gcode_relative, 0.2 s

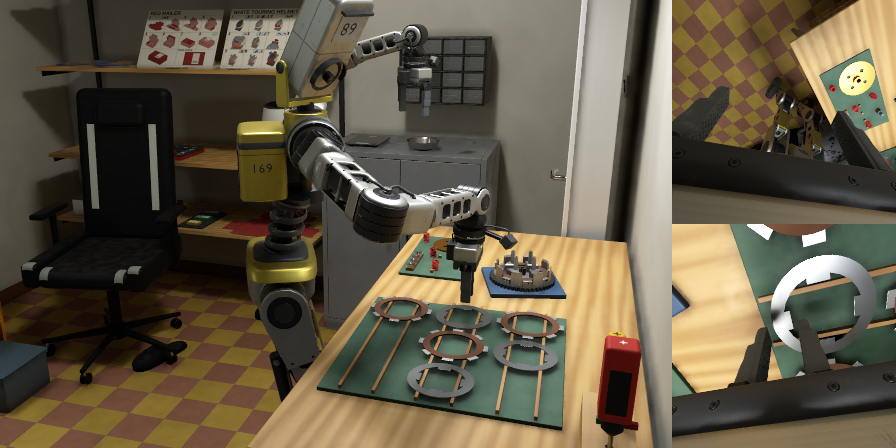R 352 -321 51, 0 0 -100, -43 -90 0, 29. L 378 331 351, 0 0 -100, 35 -94 0, 110. Base. Camera -76 -1640 640, 11 95 -30, 99 -12 -1

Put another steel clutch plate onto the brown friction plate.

T1 G91 G1 X0.9 Y0.6 Z-12.2
